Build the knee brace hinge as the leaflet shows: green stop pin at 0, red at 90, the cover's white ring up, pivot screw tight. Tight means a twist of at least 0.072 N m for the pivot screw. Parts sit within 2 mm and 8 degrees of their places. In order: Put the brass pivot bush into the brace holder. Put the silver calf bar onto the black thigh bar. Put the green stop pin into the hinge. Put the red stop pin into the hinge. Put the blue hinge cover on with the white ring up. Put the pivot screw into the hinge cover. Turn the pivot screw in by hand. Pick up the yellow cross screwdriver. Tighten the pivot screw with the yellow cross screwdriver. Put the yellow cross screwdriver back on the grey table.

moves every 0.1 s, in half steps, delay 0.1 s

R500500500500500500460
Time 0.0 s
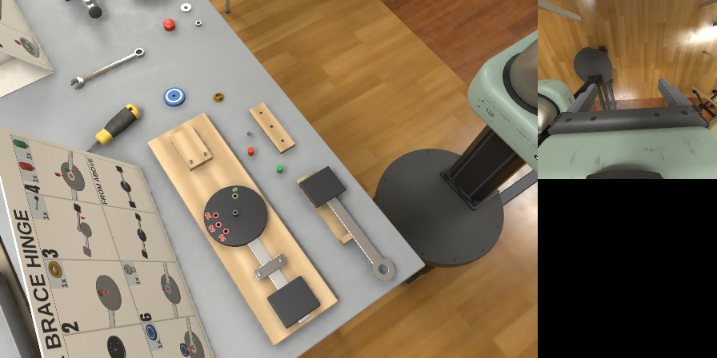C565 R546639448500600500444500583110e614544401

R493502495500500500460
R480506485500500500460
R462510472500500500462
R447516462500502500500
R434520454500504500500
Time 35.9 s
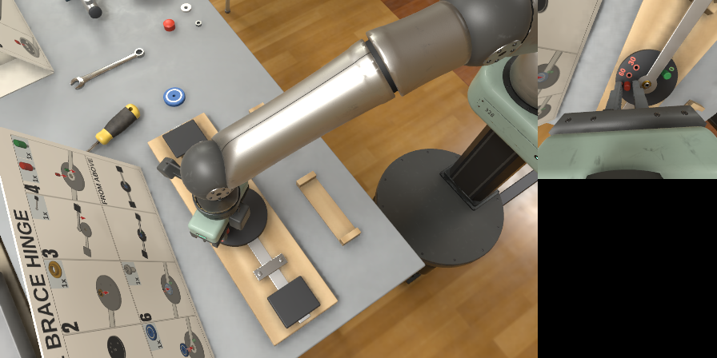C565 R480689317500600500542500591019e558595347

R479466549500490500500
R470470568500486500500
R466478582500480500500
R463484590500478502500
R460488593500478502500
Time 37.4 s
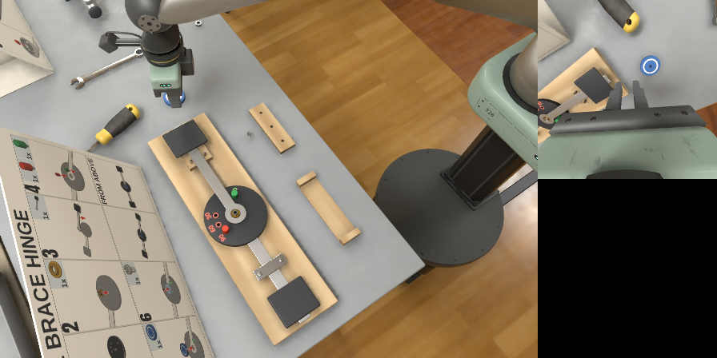C565 R454682381497600499491501600019e543606384

R481524546500492500500
R488526529
R494520513500498500500
R497510506
hold
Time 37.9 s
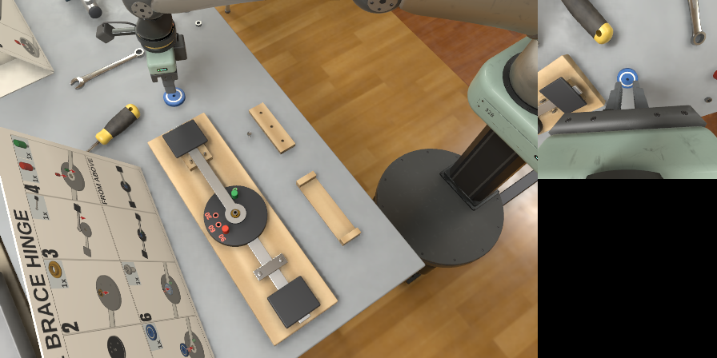C565 R448689394497600499481500598019e540618390

hold
hold
hold
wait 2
R500500500500500500540
R500500500500500500540
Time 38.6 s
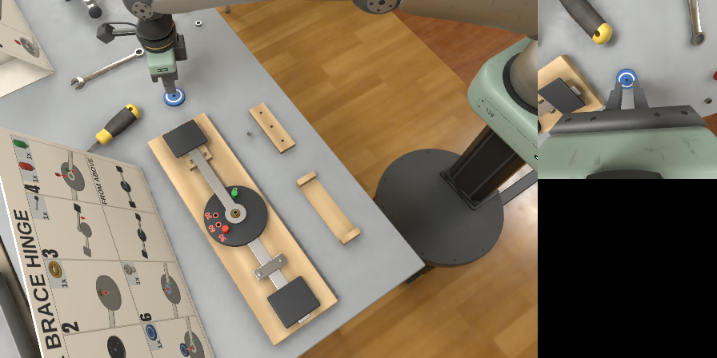C565 R448689394497600499481500598021e540619391

R500500500500500500526
hold
R500506498500494500500
R500518498502484502500
R502528498502484502500
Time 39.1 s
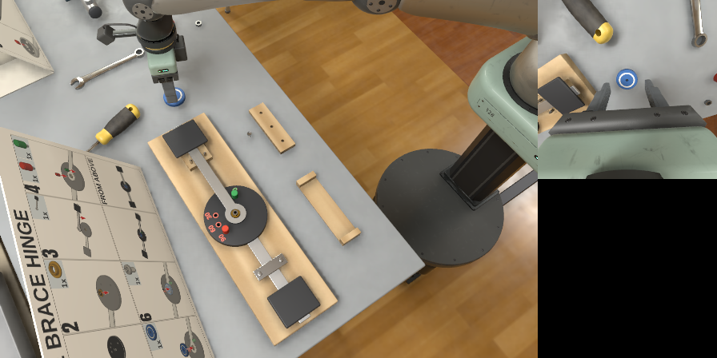C565 R448690394497600499478500598062e540619391

R502532498500490500500
R500532500
R500528500500498500500
R500516500
R500508500
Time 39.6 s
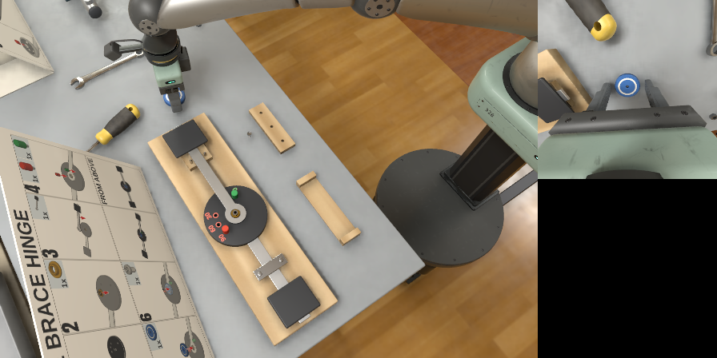C565 R448698394496600499471500596062e539621390

hold
hold
hold
R500500500500500500460
R500500500500500500460
R500500500500500500460
